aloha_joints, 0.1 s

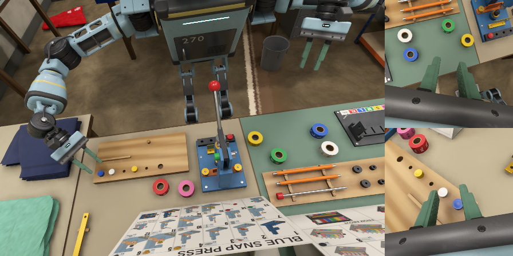R joints 91 73 -69 75 -52 55 -65, 589 -464 90, 49 58 -64, 76 -65 -1, 34. L joints 114 70 -54 129 -87 89 32, 448 274 282, 46 -24 -85, -46 -89 0, 28. Torso joints 397. Base. Camera 900 -88 734, -54 -2 -84, 10 99 -9
[1.994, 1.218, -0.948, 2.248, -1.517, 1.555, 0.556, 0.26, 1.583, 1.275, -1.202, 1.318, -0.903, 0.956, -1.130, 0.31, 0.397, 0.000, 0.000, 0.000]

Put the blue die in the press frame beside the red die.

[1.994, 1.219, -0.947, 2.249, -1.517, 1.555, 0.555, 0.26, 1.554, 1.254, -1.198, 1.268, -0.887, 0.958, -1.189, 0.31, 0.397, 0.000, 0.000, 0.000]
